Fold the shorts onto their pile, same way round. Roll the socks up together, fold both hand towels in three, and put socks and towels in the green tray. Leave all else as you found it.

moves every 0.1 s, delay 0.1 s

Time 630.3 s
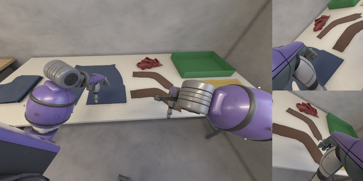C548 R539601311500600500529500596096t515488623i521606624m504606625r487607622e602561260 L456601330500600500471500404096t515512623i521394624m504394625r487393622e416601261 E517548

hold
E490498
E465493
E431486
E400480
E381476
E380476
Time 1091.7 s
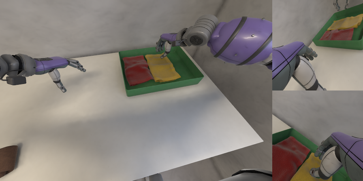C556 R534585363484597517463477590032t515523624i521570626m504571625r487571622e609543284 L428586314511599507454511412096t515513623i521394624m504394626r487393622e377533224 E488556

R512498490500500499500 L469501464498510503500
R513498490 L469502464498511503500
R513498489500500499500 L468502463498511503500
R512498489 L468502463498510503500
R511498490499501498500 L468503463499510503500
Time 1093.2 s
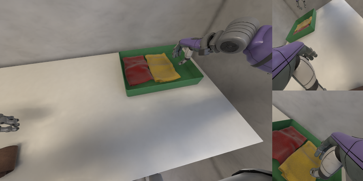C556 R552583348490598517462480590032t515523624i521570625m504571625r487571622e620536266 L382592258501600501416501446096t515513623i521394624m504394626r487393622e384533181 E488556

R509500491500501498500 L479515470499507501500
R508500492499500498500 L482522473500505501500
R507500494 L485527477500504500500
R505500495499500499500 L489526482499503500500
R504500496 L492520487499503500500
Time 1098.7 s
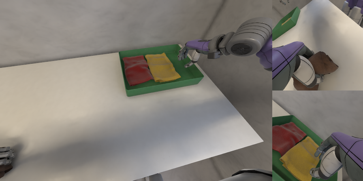C556 R557582343494598516462483591032t515523624i521570626m504571625r487571622e623533260 L371622241500600500410500457019t516468622i521435624m504433624r487434622e382535184 E488556

Lt499502501i500501501
Lt499502501
Lr500502499
Lr500502499
Lm500501501
hold
Lt499500500r500502500
hold
Lt500499500
L500500500t500499500
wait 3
L500498500
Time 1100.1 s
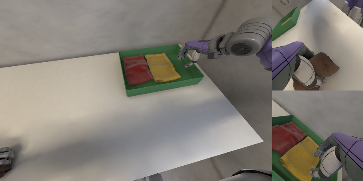C556 R557582343494598516462483591032t515523624i521570626m504571625r487571622e623533260 L371622241500600500410500457025t515474624i521435625m504433625r487439622e383535184 E488556

L500495500
L500492500
L500490500
L500488500
L500488500
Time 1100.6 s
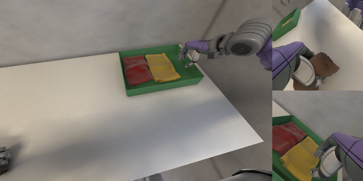C556 R557582343494598516462483591032t515523624i521570626m504571625r487571622e623533260 L371618241500600500410500457025t515474624i521435625m504433625r487439622e383535183 E488556

L500488500
L500489500
L500491500
L500494500
L500496500
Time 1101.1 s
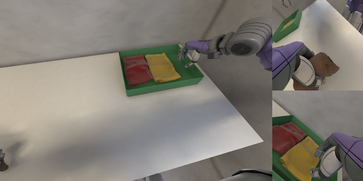C556 R557582343494598516462483591032t515523624i521570625m504571625r487571622e623533260 L371613241500600500410500457025t515474624i521435625m504433625r487439622e384534180 E488556

L500499500
hold
hold
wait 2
L502492503500499500500
L505482507500498500500
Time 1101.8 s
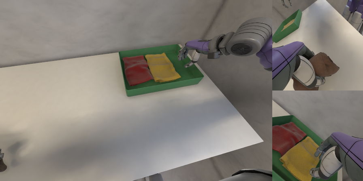C556 R557582343494598516462483591032t515523624i521570626m504571625r487571622e623533260 L371611242500600500410500457025t515474624i521435625m504433625r487439622e385534179 E488556

L509474511500496500500e504501492
L511469515500495500500
L514472519500494500500
L517478523500493499500
L519484526500492499500
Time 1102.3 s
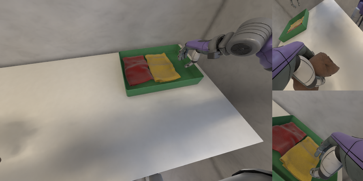C556 R557582343494598516462483591032t515523624i521570626m504571625r487571622e623533260 L378598250500600500415500448025t515474624i521435625m504433625r487439622e386533177 E488556

L520488527500492500500
L522491529501491500500
L523491531501491500500
L524492533500490500500
L526492535500489499500
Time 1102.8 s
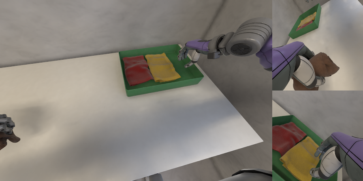C556 R557582343494598516462483591032t515523624i521570626m504571625r487571622e623533260 L388593264500600500423500436025t515474624i521435625m504433625r487439622e384532181 E488556

L527493535501489499500
L528494536501489500500
L528495536500489500500
L529495537500489500500
L530495536501488500500
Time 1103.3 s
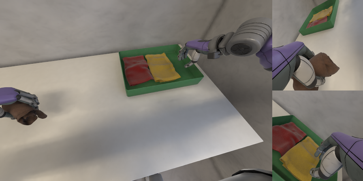C556 R557582343494598516462483591032t515523624i521570626m504571625r487571622e623533260 L404589286500600500439500421025t515474624i521435625m504433625r487439622e379532196 E488556

L531496536501488500500
L530496535501488499500
L530497535500488499500
L531498534500487500500e499500544
L531499533500487500500
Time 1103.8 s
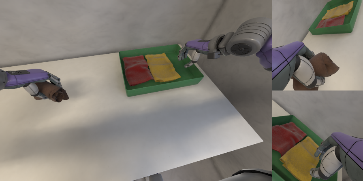C556 R557582343494598516462483591032t515523624i521570626m504571625r487571622e623533260 L419588303500600500456500410025t515474624i521435625m504433625r487439622e376534212 E488556

L530498531501488500500m500501500
L531500530500488500500
L531500529500488500500
L532500529501488500500r500501500
L532500529501488500500e517500545
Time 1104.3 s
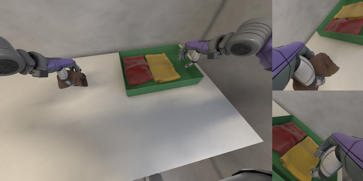C556 R557582343494599516462483591032t515523624i521570626m504571625r487571622e623533260 L435588319500600500476500403024t515474624i521435625m504434625r487439622e379534236 E488556

L533500529500487500500
L532499528500487500500
L533500528501488500500
L533500528501488500500
L533501527500488500500e533500539
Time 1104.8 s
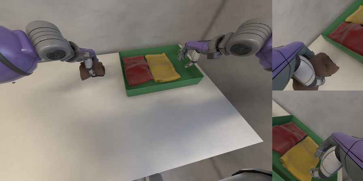C556 R557582343494599516462483591032t515523624i521570626m504571625r487571622e623533260 L454588336500600500501500400024t515474624i521435625m504434625r487439622e394536264 E488556

L535501527500487500500e537499538
R500500500 L535501527501487500500e539500534
L535501526501487500500e541501531
L535502526500487500500
L535502526500487500500
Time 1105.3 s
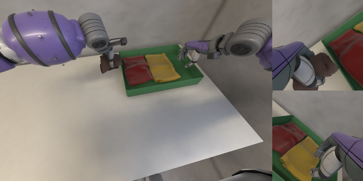C556 R557582343494599516462483591032t515523624i521570626m504571625r487571622e623533260 L472588350500600500525500403024t515474624i521435625m504434625r487439622e416536283 E488556

L536501525501488500500
L534502523501488500500
L531502521500489500500
L526502517500491500500e541499509
L519502512501493500500
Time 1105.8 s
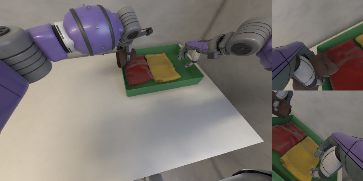C556 R557582343494598516462483591032t515523624i521570626m504571625r487571622e623533260 L489589362500600499544499410024t515474624i521435625m504434625r487439622e441537292 E488556

L509501506
hold
hold
hold
hold
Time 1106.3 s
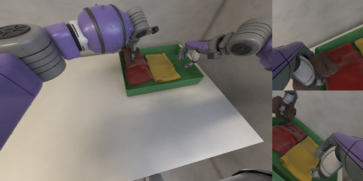C556 R557582343494598516462483591032t515523624i521570626m504571625r487571622e623533260 L492589364500600500547500412024t515474624i521435625m504434625r487439622e445537292 E488556

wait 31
B500498498
B500497496
B501495493
B501494491
B501492490
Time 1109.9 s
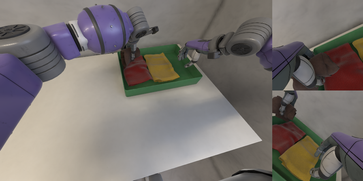C556 R557582343494598516462483591032t515523624i521570626m504571625r487571622e624533260 L492589364500600500547500412024t515474624i521435625m504434625r487439622e446537293 E488556

B500491489
B500491487
B501490486
B501490486
B501490486
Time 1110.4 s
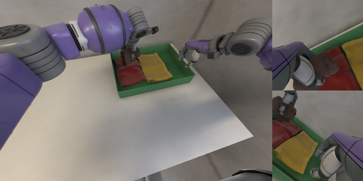C556 R557582343494598516462483591032t515523624i521570626m504571625r487571622e624533260 L492589364500600500547500412024t515474624i521435625m504434625r487439622e446537293 E488556

B501490485
B501490486
B501490487
B501491489
B501493490
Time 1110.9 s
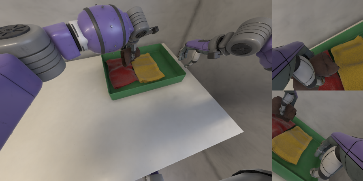C556 R557582343494598516462483591032t515523624i521570626m504571625r487571622e623533260 L491589364500600500547500412024t515474624i521435625m504434625r487439622e445537292 E488556

B500494492
B500495493
B500497495
hold
B500499499
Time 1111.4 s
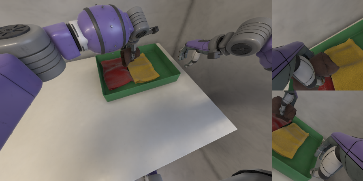C556 R557582343494598516462483591032t515523624i521570626m504571625r487571622e623533260 L491589364500600500547500412024t515474624i521435625m504434625r487439622e445537292 E488556

B500498498
B501497496
B501495493
B501494491
B500492490
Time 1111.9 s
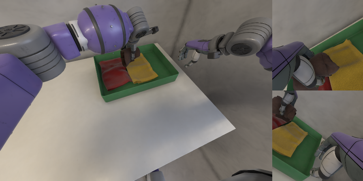C556 R557582343494598516462483591032t515523624i521570626m504571625r487571622e623533260 L491589364500600500547500412024t515474624i521435625m504434625r487439622e445537292 E488556

B500491488
B501491487
B501490486
B501490486
B501490486
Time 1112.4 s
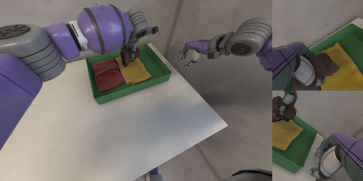C556 R557582343494598516462483591032t515523624i521570626m504571625r487571622e624533260 L492590364500600500547500412024t515474624i521435625m504434625r487439622e446537293 E488556

B501490486
B501490486
B501490487
B501491489
B501493490
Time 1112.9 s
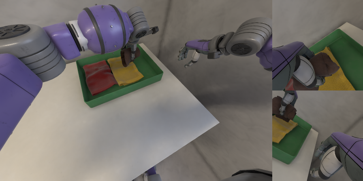C556 R557582343494598516462483591032t515523624i521570626m504571625r487571622e623533260 L491590364500600500547500412024t515474624i521435625m504434625r487439622e445537292 E488556

B500495492
B500496494
B500497496
hold
B501495493
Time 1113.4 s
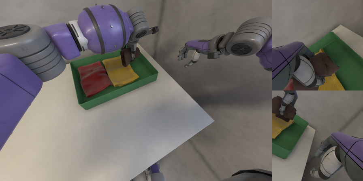C556 R557582343494598516462483591032t515523624i521570625m504571625r487571622e623533260 L491589364500600500547500412024t515474624i521435625m504434625r487440622e445537292 E488556

B501488484
B501484478
B501486481
hold
hold
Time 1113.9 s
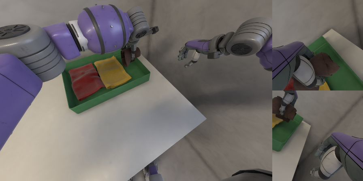C556 R557582343493598516462483591032t515523624i521570625m504571625r487571622e622533260 L491590364500600500547500412024t515474624i521435625m504434625r487440622e444537292 E488556

hold
hold
hold
hold
hold
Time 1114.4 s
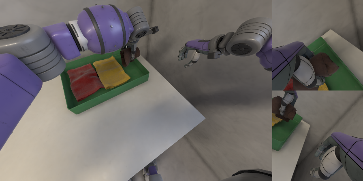C556 R557582343494598516462483591032t515523624i521570626m504571625r487571622e623533260 L491589364500600500547500412024t515474624i521435625m504434625r487440622e445537292 E488556

hold
L500503500
L501507500
L501511500
L501514500500499500500
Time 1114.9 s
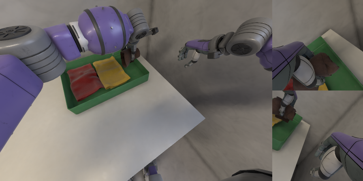C556 R557582343494598516462483591032t515523624i521570626m504571625r487571622e623533260 L492592364500600500547500412024t515474624i521435625m504434625r487440622e445539292 E488556

L501515500
L501517499500499500500
L500517500
L500516500
L500516500
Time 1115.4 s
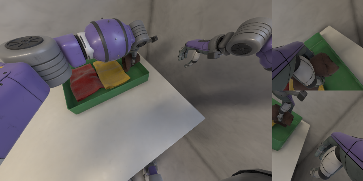C556 R557582343494598516462483591032t515523624i521570626m504571625r487571622e623533260 L492600364500600500548500412024t515474624i521435625m504434625r487440622e447544292 E488556

L501516500
L501516500500499500500e505514498
L500516500e505516498
L499516501e504512498
L498516503e504508499
